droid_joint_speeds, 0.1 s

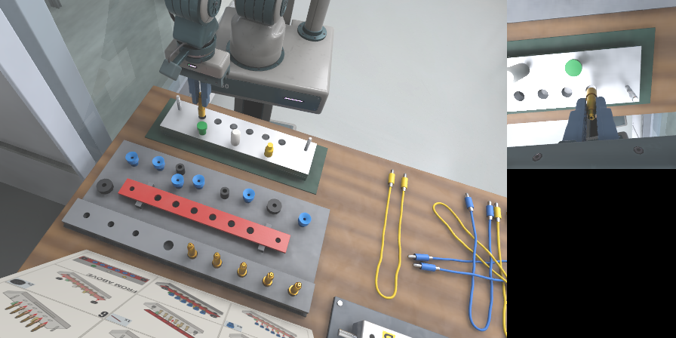R joints 9 0 -5 138 0 42 -6, 352 -73 81, 0 0 -100, -14 -99 0, 11. Torso joints 474. Camera 812 80 588, -53 -2 -85, -18 98 9

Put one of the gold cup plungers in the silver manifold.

[-0.01, 0.05, 0.01, 0.03, 0.01, -0.08, 0.01, 1.00, 0.000]
